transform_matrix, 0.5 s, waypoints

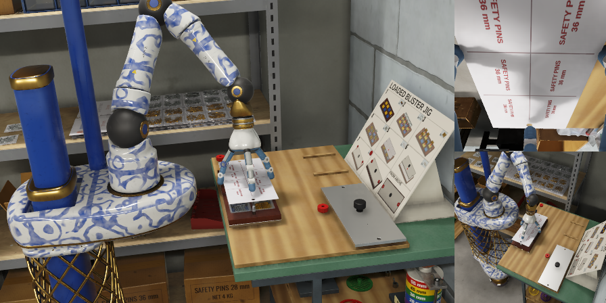R 373 -49 89, -1 -24 -97, 87 -48 12, 142, tips 0 -83 146, 72 43 145, -68 40 147. Base. Camera 195 -1430 766, 8 92 -39, 99 -12 -6
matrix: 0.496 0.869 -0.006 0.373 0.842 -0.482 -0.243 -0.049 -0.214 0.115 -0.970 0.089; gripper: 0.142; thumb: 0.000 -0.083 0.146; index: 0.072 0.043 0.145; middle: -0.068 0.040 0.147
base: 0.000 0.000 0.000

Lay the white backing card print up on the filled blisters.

matrix: 0.496 0.869 -0.006 0.373 0.842 -0.482 -0.243 -0.048 -0.214 0.115 -0.970 0.076; gripper: 0.133; thumb: 0.000 -0.081 0.147; index: 0.068 0.039 0.147; middle: -0.069 0.040 0.147
